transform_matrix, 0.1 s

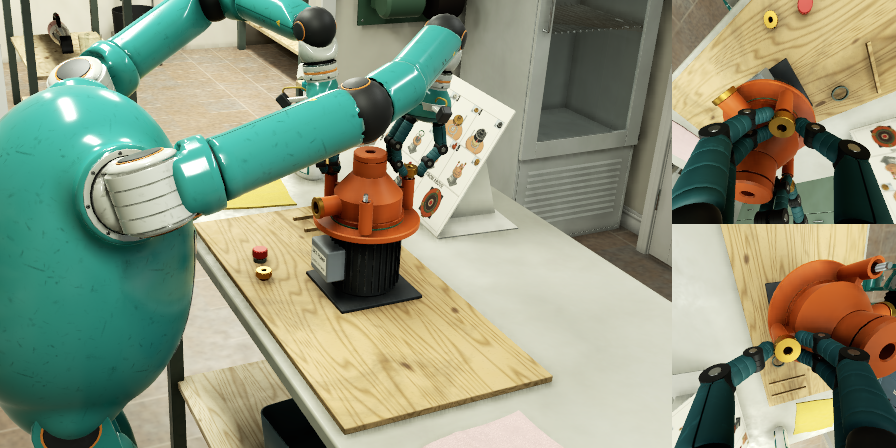R 544 -45 234, -20 -1 -98, -98 8 19, 22, tips 0 -19 145, 12 20 147, -12 20 147. L 422 26 234, 10 -17 -98, 58 81 -8, 21, tips 0 19 145, 12 -19 146, -12 -18 146. Base. Camera -228 -1359 813, 39 82 -42, 91 -42 4
right matrix: -0.076 -0.978 -0.196 0.544 -0.997 0.079 -0.010 -0.045 0.025 0.195 -0.981 0.234; gripper: 0.022; thumb: 0.000 -0.019 0.145; index: 0.012 0.020 0.147; middle: -0.012 0.020 0.147
left matrix: -0.811 0.577 0.096 0.422 0.559 0.813 -0.165 0.026 -0.173 -0.080 -0.982 0.234; gripper: 0.021; thumb: 0.000 0.019 0.145; index: 0.012 -0.019 0.146; middle: -0.012 -0.018 0.146
base: 0.000 0.000 0.000

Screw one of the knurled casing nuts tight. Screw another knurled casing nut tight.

right matrix: -0.526 -0.827 -0.199 0.544 -0.843 0.538 -0.007 -0.045 0.113 0.164 -0.980 0.234; gripper: 0.006; thumb: 0.000 -0.014 0.143; index: 0.012 0.015 0.145; middle: -0.012 0.015 0.144
left matrix: -0.444 0.891 0.100 0.423 0.875 0.455 -0.164 0.026 -0.191 0.015 -0.981 0.234; gripper: 0.006; thumb: 0.000 0.011 0.142; index: 0.012 -0.011 0.144; middle: -0.012 -0.012 0.145
